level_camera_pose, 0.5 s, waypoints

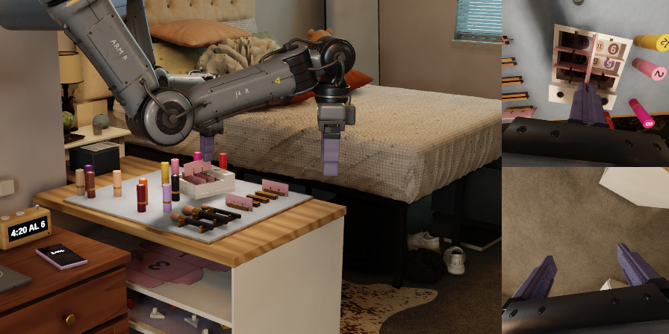R 155 382 1425, 0 100 0, 5 0 100, 94. L -124 552 2115, -2 100 -1, -60 0 80, 2. Base. Camera 1460, 0 27 96, 100 0 0
R539596606500600500505500600094 L469638779498600499440500580002 B500500500

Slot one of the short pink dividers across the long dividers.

L469641779498600499440500580000
